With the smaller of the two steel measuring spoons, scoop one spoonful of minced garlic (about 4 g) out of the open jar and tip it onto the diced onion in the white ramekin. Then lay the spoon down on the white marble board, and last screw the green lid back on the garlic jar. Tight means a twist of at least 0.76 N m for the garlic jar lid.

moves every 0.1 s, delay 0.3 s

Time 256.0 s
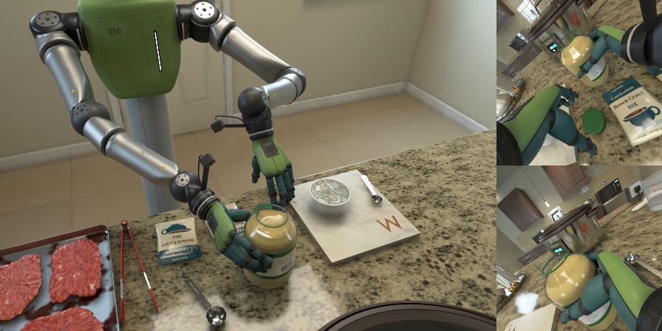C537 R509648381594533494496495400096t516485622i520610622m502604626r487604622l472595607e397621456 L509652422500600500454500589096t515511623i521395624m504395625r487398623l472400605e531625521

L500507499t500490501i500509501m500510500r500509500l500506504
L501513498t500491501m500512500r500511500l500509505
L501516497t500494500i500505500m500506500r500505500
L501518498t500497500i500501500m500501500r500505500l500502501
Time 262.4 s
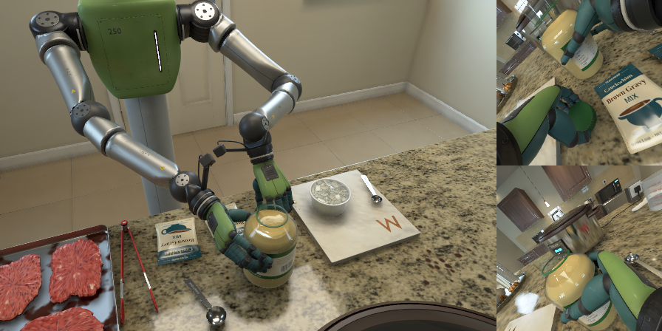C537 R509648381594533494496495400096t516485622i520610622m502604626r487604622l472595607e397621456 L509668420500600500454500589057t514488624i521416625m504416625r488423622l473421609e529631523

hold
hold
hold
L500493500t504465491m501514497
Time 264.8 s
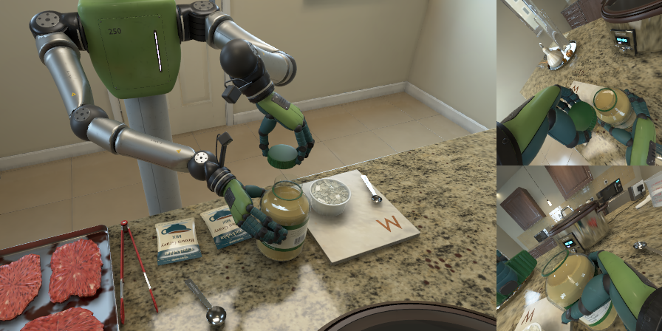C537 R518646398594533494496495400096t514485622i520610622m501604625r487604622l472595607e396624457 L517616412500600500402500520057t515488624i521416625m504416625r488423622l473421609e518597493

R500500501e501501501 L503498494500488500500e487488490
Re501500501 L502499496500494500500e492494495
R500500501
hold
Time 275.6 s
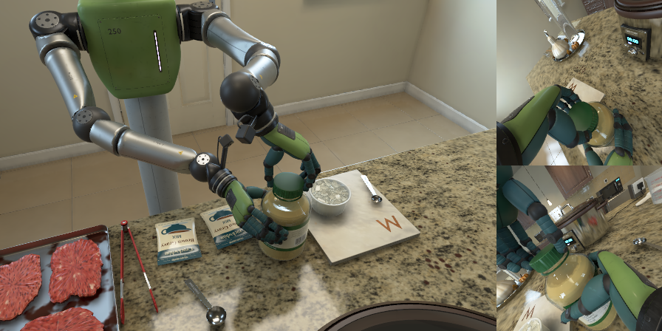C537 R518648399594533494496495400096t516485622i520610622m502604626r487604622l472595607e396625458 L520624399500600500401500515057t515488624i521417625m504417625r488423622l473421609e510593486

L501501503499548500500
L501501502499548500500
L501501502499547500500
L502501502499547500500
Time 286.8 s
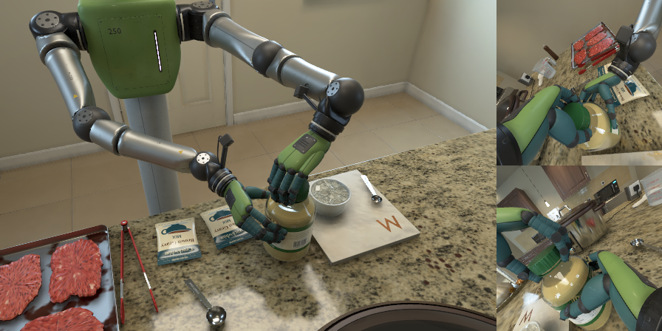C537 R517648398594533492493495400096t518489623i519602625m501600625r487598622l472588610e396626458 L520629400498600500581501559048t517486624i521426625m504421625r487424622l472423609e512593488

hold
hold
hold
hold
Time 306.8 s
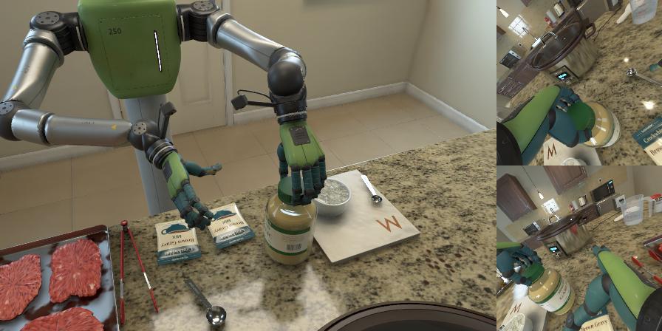C537 R480631400589545496496500400096t515464606i521629607m504631608r487631604l470623586e353611441 L521625393500600500464500593056t516486624i522417625m504415625r488420621l473419609e522600496

L500497479499486499500i498520497r500504500
L500498482500488499500
L500498487500491499500
L500499492499495499500
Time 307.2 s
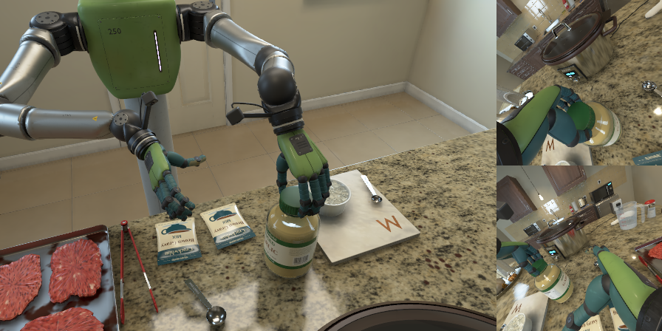C537 R475627400589545496496500400096t515464606i521629607m504631608r487631604l470623586e349610441 L521624382499600500443499582056t517486624i522417625m504415626r488420621l473419609e509594486

L501500496
L501501499t500464490
L500501500
L500502500
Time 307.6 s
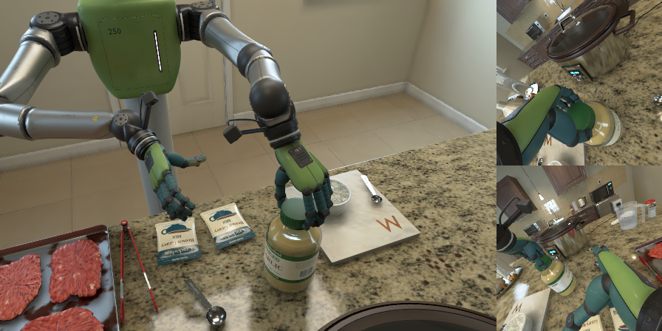C537 R474627400589545496496500400096t515464606i521629607m504631608r487631604l470623586e349610441 L521625377500600500434500575056t517486624i521417625m504415626r488421622l473419609e502592481

hold
hold
hold
hold
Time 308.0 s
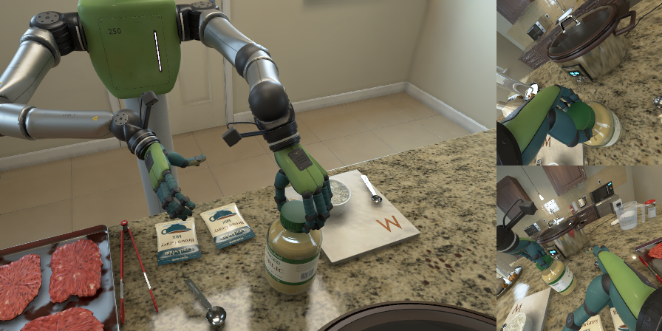C537 R474627400589545496496500400096t515464606i521629607m504631608r487631604l470623586e349610441 L521626377500600499435501576055t517486624i521417625m504415625r488421622l473419609e501592481

Lt499464490
hold
L500496500
hold
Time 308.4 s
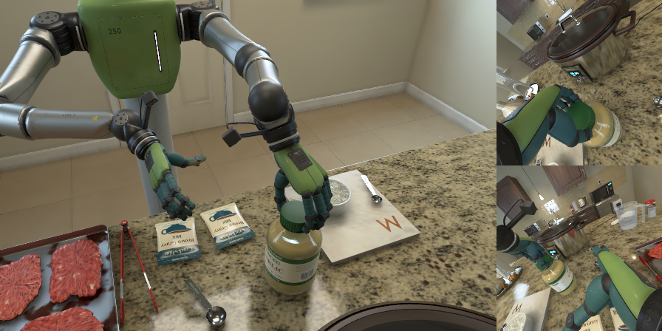C537 R474627400589545496496500400096t515464606i521629607m504631608r487631604l470623586e349610441 L521626377500600499434501576055t517486624i521417625m504415625r488421622l473419609e501592481

hold
Lt499464490r501504500
L500496500500500500500
hold
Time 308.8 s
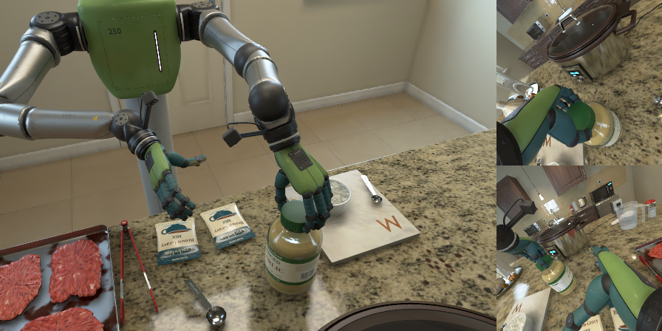C537 R474627400589545496496500400096t515464606i521629607m504631608r487631604l470623586e349610441 L521625377500600500434500575056t517486624i521417625m504415626r487421622l473419609e501591480

hold
L500496501
hold
L500500501t499481497i499510499m500506499r500502500
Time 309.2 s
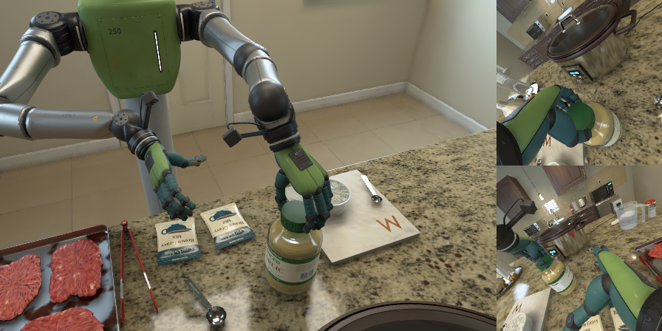C537 R474627400589545496496500400096t515464606i521629607m504631608r487631604l470623586e349610441 L521625377500600500434500575056t516486624i521417625m504415626r488421622l473419609e500591480

Lt501500500i500500501m500501500r500501500
Lt500501500i500499500m500499500r500499500l500499500
Lt500501500i500499500m500498500r500498500l500498500
Lt499501500i500498500m500498500r500497500l500497500
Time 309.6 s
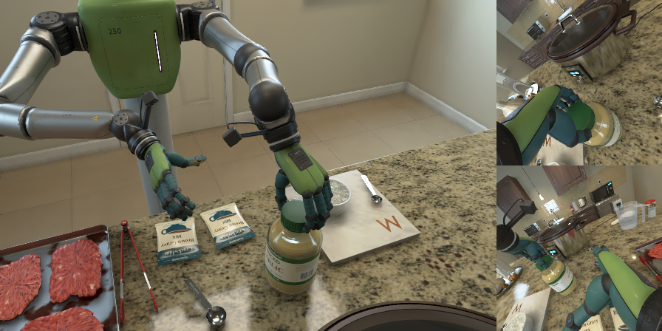C537 R474627400589545496496500400096t515464606i521629607m504631608r487631604l470623586e349610441 L521626377500600499434500575056t516487624i521417625m504414626r488421622l473419609e501591480

Lt499501500i500498500m500497500r500496500l500496500
L500501500t499510499i499492500m500492500r500491500l500491499
Lt498516499i499487500m500487500r500486500l500488497
Lt499518499i500484499m500484500r500485499l500486495
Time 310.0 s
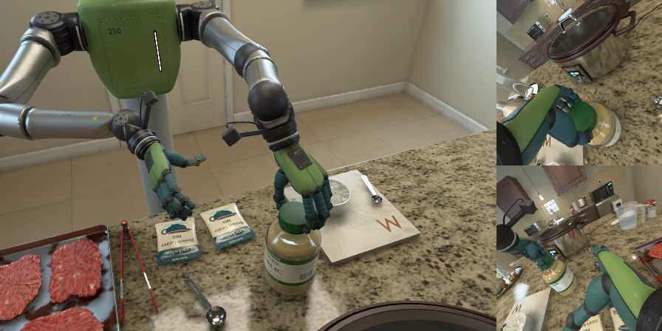C537 R474627400589545496496500400096t515464606i521629607m504631608r487631604l470623586e349610441 L521625377500600499434501575062t517490625i522414626m504413626r488419622l472418609e501591481

L500500500t499510500i500491499m500490499r500488499
Li500498499m500497499
Li500502501m500502500
Lm500503500
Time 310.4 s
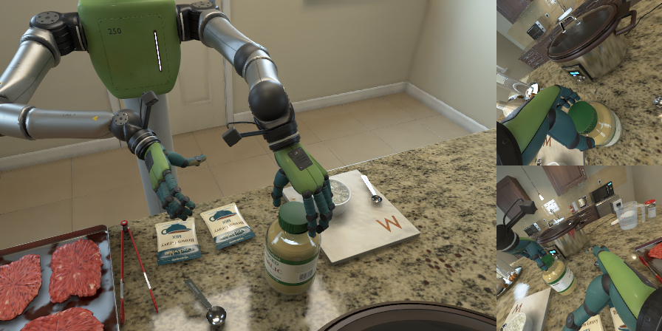C537 R474627400589545496496500400096t515464606i521629607m504631608r487631604l470623586e349610441 L521625377500600500434500575095t515507624i521398625m504397626r487403622l472402606e501591480

hold
hold
hold
hold
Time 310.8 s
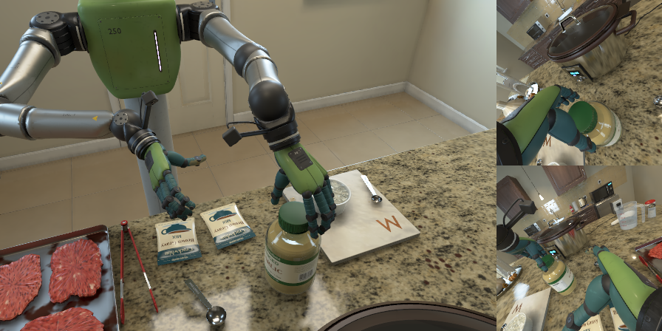C537 R474627400589545496496500400096t515464606i521629607m504631608r487631604l470623586e349610441 L521625377500600500434500575095t515508624i521398625m504398625r487398621l472399604e500591480

hold
L500498500
L501494500
L502487503
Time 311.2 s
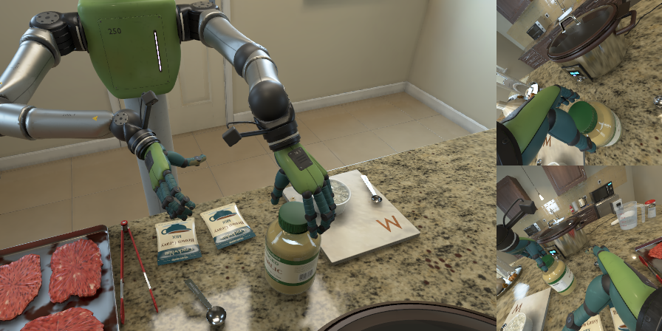C537 R474627400589545496496500400096t515464606i521629607m504631608r487631604l470623586e349610441 L521625377500600500434500575095t515508624i521399626m504398625r487398621l472399604e500591480

L502480507500501500500
L504476514500502500500
L506476523500503500500
L508478533500505500500
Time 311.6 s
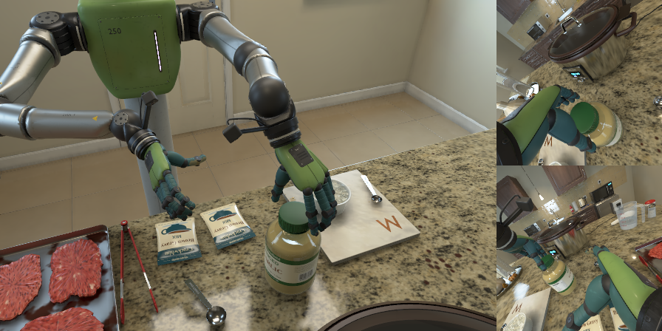C537 R474627400589545496496500400096t515464606i521629607m504631608r487631604l470623586e349610441 L521623377500600500434500575095t515508624i521399626m504398625r487398621l472399604e501590481

L510480542500506500500
L511482547501507501500
L511483547501507501500e537504536
L509486541501506500500e530501533
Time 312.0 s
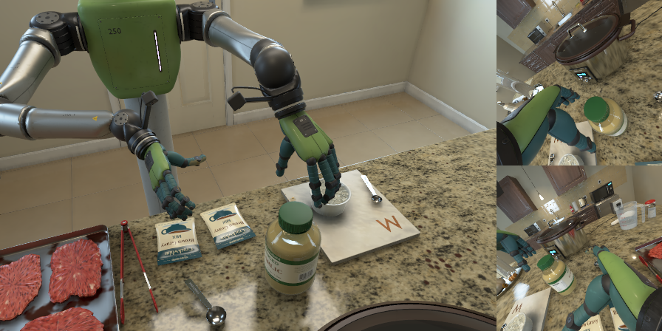C537 R474627400589545497496500400096t515464606i521629607m504631608r487631604l470623586e349610441 L524611389501600499439501579095t515508624i521399626m504398625r487398621l472399604e518592492

L508488535501505500500
L505492524501504501500
L502497510
L500500502
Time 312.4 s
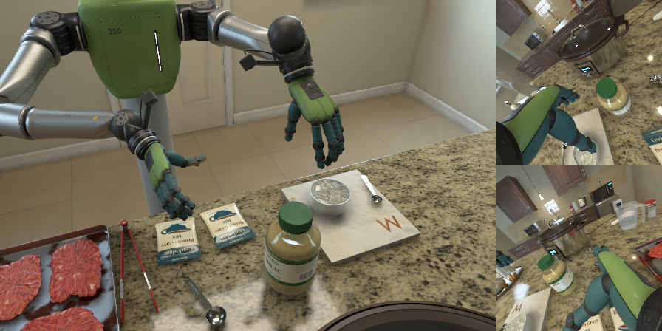C537 R474627400589545496496500400096t515464606i521629607m504631608r487631604l470623586e349610441 L528605406501600499446501584095t515508624i521399626m504398625r487398621l472399604e529594504

hold
hold
hold
hold
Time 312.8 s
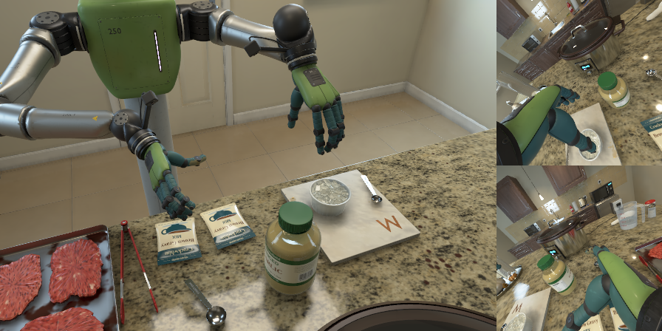C537 R474627400589545496496500400096t515464606i521629607m504631608r487631604l470623586e349610441 L529603412500600500449500586095t515508624i521399626m504398625r487398621l472399604e533594509

hold
hold
hold
hold
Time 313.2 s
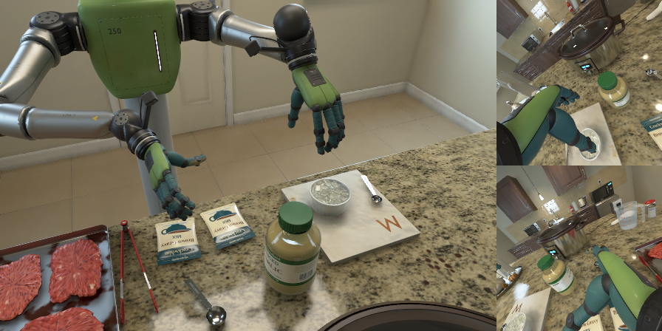C537 R474627400589545496496500400096t515464606i521629607m504631608r487631604l470623586e349610441 L529603412500600500448500586095t515508624i521399626m504398625r487398621l472399604e533594509

hold
hold
hold
hold
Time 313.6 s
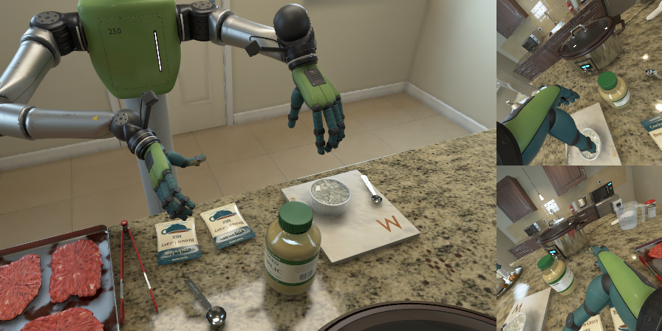C537 R474627400589545496496500400096t515464606i521629607m504631608r487631604l470623586e349610441 L529603412500600500448500586095t515508624i521399626m504398625r487398621l472399604e533594509

hold
hold
hold
hold
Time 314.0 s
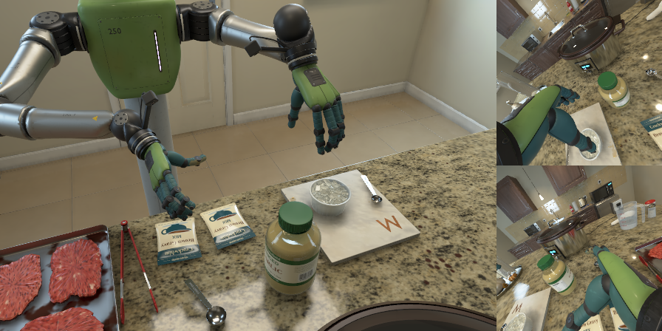C537 R474627400589545496496500400096t515464606i521629607m504631608r487631604l470623586e349610441 L529603412500600500448500586095t515508624i521399626m504398625r487398621l472399604e533594509

hold
hold
hold
hold
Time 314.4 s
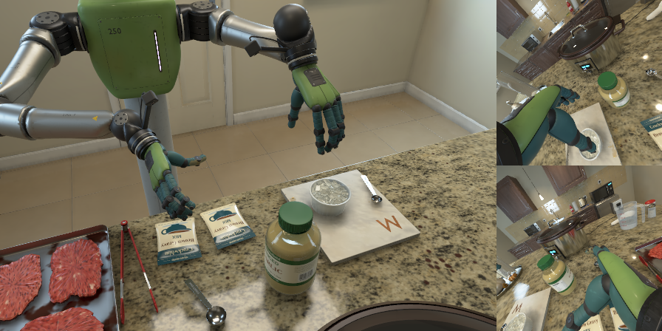C537 R474627400589545496496500400096t515464606i521629607m504631608r487631604l470623586e349610441 L529603412500600500448500586095t515508624i521399626m504398625r487398621l472399604e533594509

hold
hold
hold
hold
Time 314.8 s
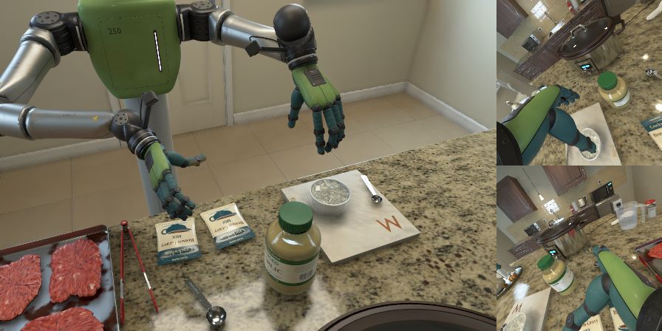C537 R474627400589545496496500400096t515464606i521629607m504631608r487631604l470623586e349610441 L529603412500600500448500586095t515508624i521399626m504398625r487398621l472399604e533594509

done
